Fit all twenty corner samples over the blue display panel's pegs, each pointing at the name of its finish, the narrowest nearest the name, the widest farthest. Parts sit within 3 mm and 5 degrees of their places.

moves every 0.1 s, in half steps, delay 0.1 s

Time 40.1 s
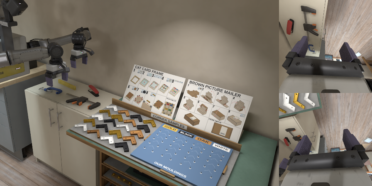C525 R395645572500600500446500416094e320610543 L407650660500600500446500416094e400617741

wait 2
R500496500
R500492500e500492500 L500502500e500496500
R500488500e500488500 Le501492502
R500486500e500484500 Le501490502
R500484500e500482500 Le501490502
R500478500e500478500 Le503488501
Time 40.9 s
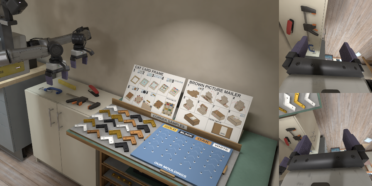C525 R395643572500600500446500416094e320608543 L407651660500600500446500416094e400615741

R500474500e500474500 Le503484501
R500472500e500472500 Le501482502
R500470500e500470500 Le501480502
R500466500e500466500 Le503480501
R500462500e500462500 Le503478501
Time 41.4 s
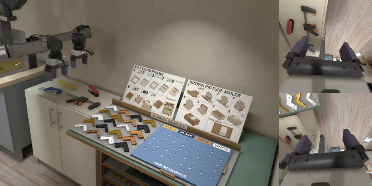C525 R395636572500600500446500416094e320601543 L407651660500600500446500416094e400611742

R500462500e500462500 Le503478501
R500460500e500462500 Le503476501
R500456500e500460500 Le503476501
R500456500e501458502 L500502500e503476501
R500454500e501458502 Le502476499
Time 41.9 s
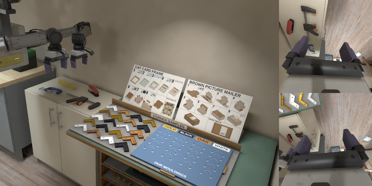C525 R395626572500600500446500416094e320591543 L407651660500600500446500416094e401605742

R500456500e501458502 Le502476499
R500460500e500460500 Le502476499
R500464500e500462500 Le502476499
R500464500e500464500 Le502476499
R500464500e500464500 Le504478499
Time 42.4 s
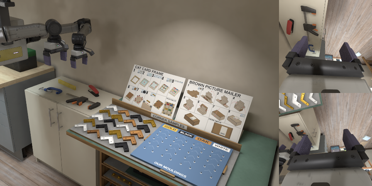C525 R395615572500600500446500416094e320581543 L407651660500600500446500416094e401599742

R500464500e502464499 Le503478497
R500460500e500460500 Le503474497
R500460500e500460500 Le503474497
R500460500e500460500 Le503476497
R500460500e500460500 Le503476497
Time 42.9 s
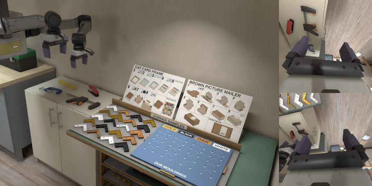C525 R395605572500600500446500416094e320571543 L407651660500600500446500416094e402593741

R500460500e500460500 Le503474497
R500460500e500460500 L500498500e502474495
R500460500e500460500 Le502476495
R500462500e500460500 Le502476495
R500464500e500462500 Le502476495
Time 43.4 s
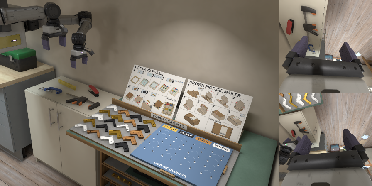C525 R395595572500600500446500416094e320561543 L407651660500600500446500416094e403586740

R500466500e500464500 Le502476495
R500468500e499466498 Le502478495
R500470500e501466497 Le502476495
R500474500e501470497 Le502478495
R500478500e499476498 Le502484495
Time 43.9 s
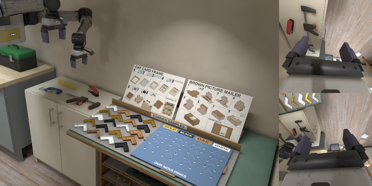C525 R395586572500600500446500416094e320551543 L407651660500600500446500416094e404580738

R500484500e500482500 Le501490497
R500486500e500486500
R500488500e500488500 L500496500
R500492500
R500496500
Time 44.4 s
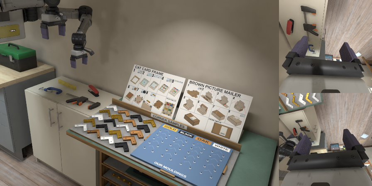C525 R395582572500600500446500416094e320547543 L407651660500600500446500416094e404577737

hold
hold
hold
L500500500 B501500500
B504500500
B509500500
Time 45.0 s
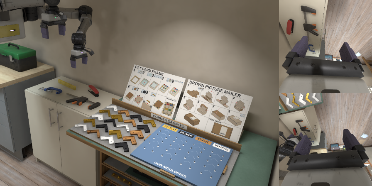C525 R396581572500600500446500416094e320546543 L407651660500600500446500416094e404577737

B515500500
B521500500
B527500500
B532500500
B537500500
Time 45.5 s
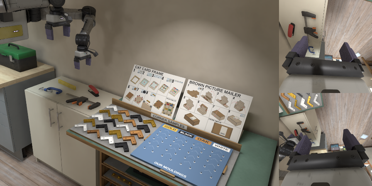C525 R404581567500600500446500416094e327546538 L415651655500600500446500416094e411577733

B541500500
B546500500
B551500500
B556500500
B559500500
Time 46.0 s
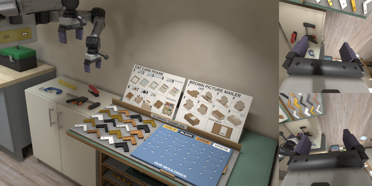C525 R424581554500600500446500416094e346546526 L435651642500600500446500416094e430577721

B562500500
B566501500
B569501500
B571500500
B574499500
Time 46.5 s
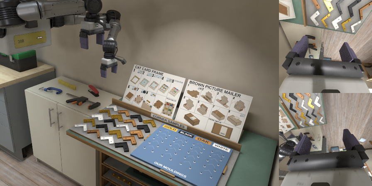C525 R452581536500600500446500416094e374546509 L464651625500600500446500416094e458577704

B575500500
B577501500
B577500500
B578500500
B578500500
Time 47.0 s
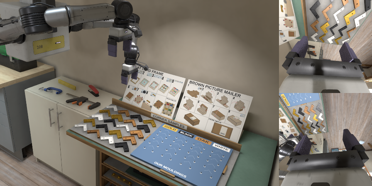C525 R485581515500600500446500416094e407546488 L497651603500600500446500416094e491577682

B578500500
B577500500
B576500500
B574500500
B572501500
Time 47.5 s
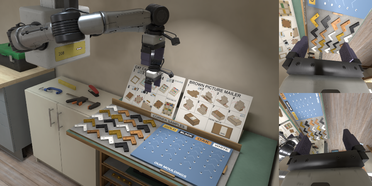C525 R519581493500600500446500416094e441546466 L531651582500600500446500416094e525577661

B570500500
B567500500
B564500500
B561500500
B557500500
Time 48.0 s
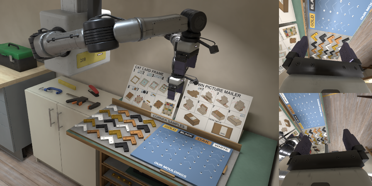C525 R549581475500600500446500416094e471546447 L560650563500600500446500416094e555577642

B553500500
B549500500
B544500500
B539500500
B533500500
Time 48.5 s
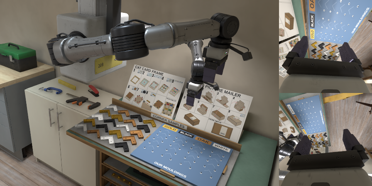C525 R571581461500600500446500416094e494546432 L582650549500600500446500416094e578577627

B528500500
B523500500
B518500500
B512500500
B506500500
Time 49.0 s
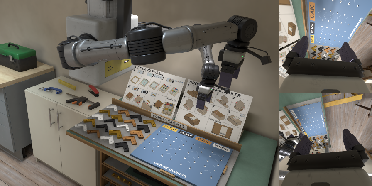C525 R581581454500600500446500416094e505546425 L593650542500600500446500416094e589577620

hold
hold
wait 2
L500500500500500500460
L494504502500498500460
L486508507500498500460
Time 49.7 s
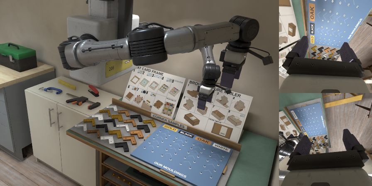C525 R582581454500600500446500416094e507546424 L593651542500600500446500416094e591577619

L465518516500494500500
L445530523500488500460
L424542532500484500460
L412550539500482500460
L404552541500480500465e488532521
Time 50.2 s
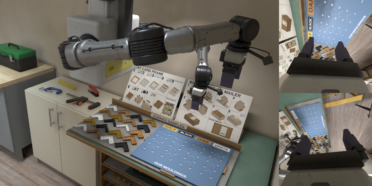C525 R582581453500600500446500416094e507546424 L583656546500600500453500412059e589581622

L402552542500480500500e488536515
L402552542500480500500e489538512
L403552544501480502500e488544508
L402552542501480502500e487550506
L402552542500480500500e485558501
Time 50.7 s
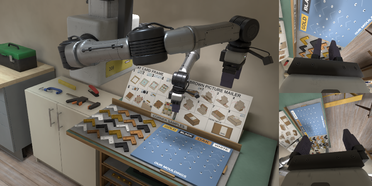C525 R582581454500600500446500416094e507546424 L557670557500600500469500405024e586591626

L402552542500480500500
L401552545500478500500
L402550542500478500500
L402552542500480500500e468576498
L402554542498480501500e456578509
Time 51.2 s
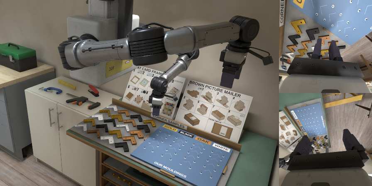C525 R582581454500600500446500416094e507546424 L532683568500600500488500401024e580608627

L405552543500480500500e443578518
L403552544501480502500e431576526
L404554541500480500500e425572528
L404556541500480500500e426566524
L408554540500482500500e421556527
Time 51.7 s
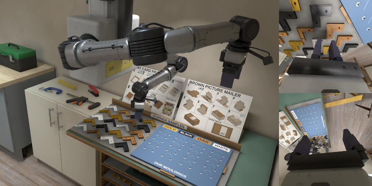C525 R582581453500600500446500416094e507546424 L507697579500600500506500400024e565628631

L419550534500484500500
L431546532500484500500e434536523
L448538522498488501500e446524523
L465528516500492500500e462514517
L480516509500496500500
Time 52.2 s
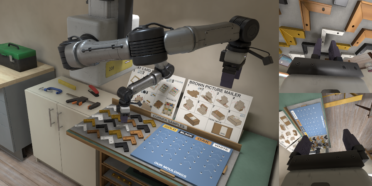C525 R582581453500600500446500416094e507546424 L487710587500600500520500402024e547639637

L491508503
hold
hold
hold
L499502498
L499504496
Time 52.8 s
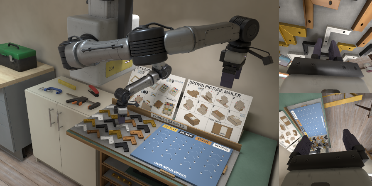C525 R582581453500600500446500416094e507546424 L484712588500600500522500402024e544640637

L498512494
L499520496
L500530500
L500536500
L500532500
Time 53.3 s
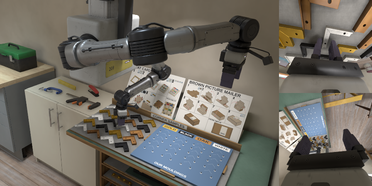C525 R582581453500600500446500416094e507546424 L484716587500600500522500402024e543642636

L500522500
hold
hold
hold
L500500500500502500476
hold
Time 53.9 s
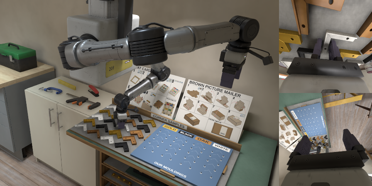C525 R582581453500600500446500416094e507546424 L484721588500600500522500402024e542643635

hold
hold
hold
hold
hold
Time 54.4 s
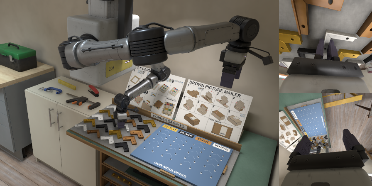C525 R582581454500600500446500416094e507546424 L484721588500600500521500402014e543643635

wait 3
L500482500e508496499
L500464500
L508452497
L515448495
L540450482
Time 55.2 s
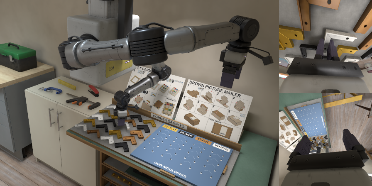C525 R582581454500600500446500416094e507546424 L485715587500600500521500402013e544641636

L567456473e547468501
L589468463e559462492
L600482459e558460491
L605494455e554460490
L605498455e550462487
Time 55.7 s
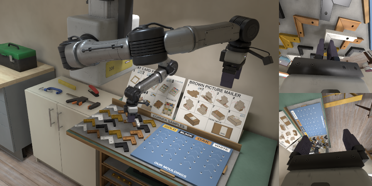C525 R582581453500600500446500416094e507546424 L502705580500600500521500402013e555633637

L607500455e548464486
L608500457e543466485
L606500457e538468483
L605500455e536470481
L605500455e535474478
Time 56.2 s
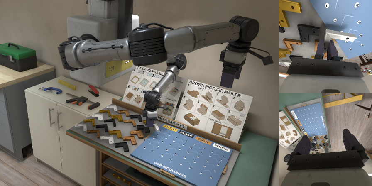C525 R582581454500600500446500416094e507546424 L530705569500600500521500402013e567624633

L606500457
L606500457
L604500458
L605500455e529484467
L605500455e529486462
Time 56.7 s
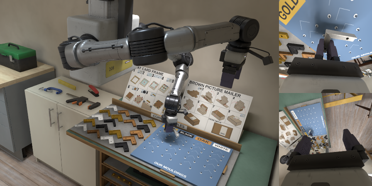C525 R582581454500600500446500416094e507546424 L557705558500600500521500402013e575618627

L607500455e526490459
L604500458e524494458
L604500458e522494454
L605500455
L605502455
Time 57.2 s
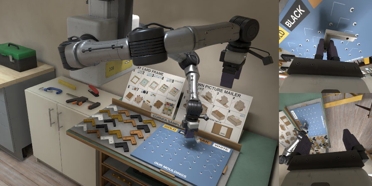C525 R582581454500600500446500416094e507546424 L584705547500600500521500402013e582616616

L604506458
L598512460
L589516463
L566520471
L545520482e504510456
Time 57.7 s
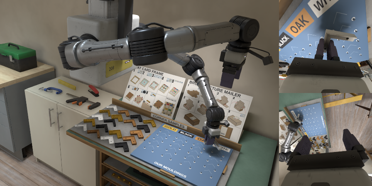C525 R582581454500600500446500416094e507546424 L611708537500600500521500402013e585618601

L523518492
L511510496
L502506499
hold
hold
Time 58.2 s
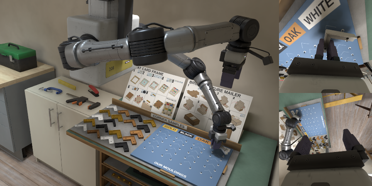C525 R582581454500600500446500416094e507546424 L617711534500600500521500402013e586620595

hold
L500508500500498500500
L500514500
L500518500
L500518500
L500520500
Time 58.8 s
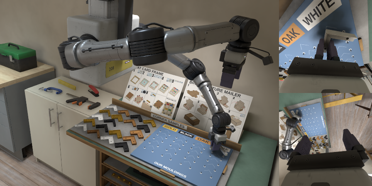C525 R582581453500600500446500416094e507546424 L617714534500600500522500402013e585621594

L499518498
L500518500
L501514502
L500510500
hold
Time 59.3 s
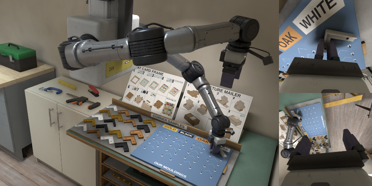C525 R582581454500600500446500416094e507546424 L617718534500600500522500402013e584624591

hold
hold
L500504500500500500510
L500504500500500500504
hold
hold
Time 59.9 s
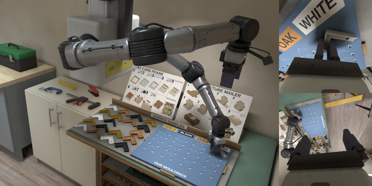C525 R582581454500600500446500416094e507546424 L617718534500600500522500402018e584624591

hold
hold
hold
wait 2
L500482500
L498464501
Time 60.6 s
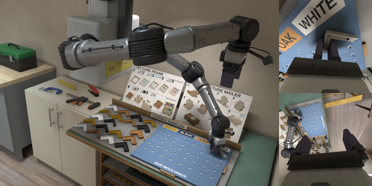C525 R582581453500600500446500416094e507546424 L617719534500600500522500402017e583624591

L494452502
L483452506
L457456511e510470541
L430466518500500500511
L407482524
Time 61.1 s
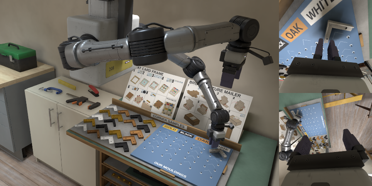C525 R582581453500600500446500416094e507546424 L613708535500600500522500402017e586618599

L393494526501500502500
L389500528
L389500528e486504539
L390500530e485506535
L389500528e483510529
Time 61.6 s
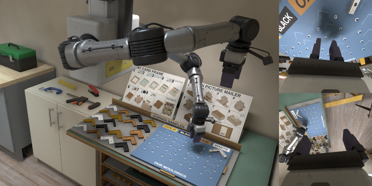C525 R582581454500600500446500416094e507546424 L586705541500600500522500402028e583617611

L387502528e481516525
L389502528e480520522
L390500530e477524520
L389500528e475528515
L389500528e472532512
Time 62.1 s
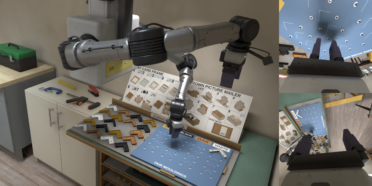C525 R582581454500600500446500416094e507546424 L558705549500600500522500402028e578621618

L389502528e471536508
L389500528e468538505
L389500528e465542502
L389500528e460546501
L390502530e455550499
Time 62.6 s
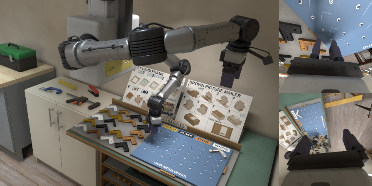C525 R582581454500600500446500416094e507546424 L529705555500600500522500402028e570631620

L389500528e451552498
L389500528e446552495
L387500528e439552494
L389500528e435550495
L389500528e430550494
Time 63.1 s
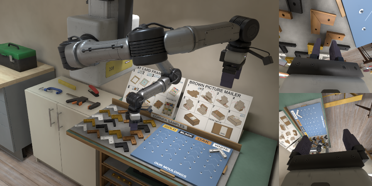C525 R582581454500600500446500416094e507546424 L500705562500600500522500402028e557644619

L389500528e416548508
L389500528e400542522
L390500530e387532535
L390500530e392526529
L389500528e390518530
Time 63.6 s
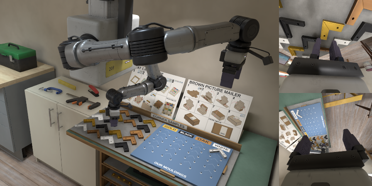C525 R582581453500600500446500416094e507546424 L471705569500600500522500402028e533655622

L391500527e386506533
L388500530e388498530
L390504530e398498518
L393510526e400492517
L398518524
